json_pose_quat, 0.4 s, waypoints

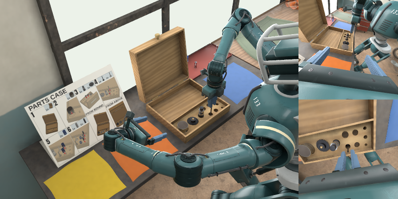R 314 -59 897, -1 -1 -100, -40 -92 1, 16. L 469 245 981, -38 -85 -37, -91 41 0, 110. Base. Camera 99 956 1907, 34 -63 -69, -90 -43 -5
{"right": {"position": [0.314, -0.059, 0.897], "rotation": [0.006, 0.979, -0.203, -0.003], "gripper": 0.016}, "left": {"position": [0.469, 0.245, 0.981], "rotation": [0.470, 0.451, -0.695, 0.306], "gripper": 0.110}, "base": [0.000, 0.000, 0.000]}

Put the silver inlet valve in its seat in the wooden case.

{"right": {"position": [0.317, -0.120, 0.928], "rotation": [0.005, 0.977, -0.214, -0.002], "gripper": 0.019}}
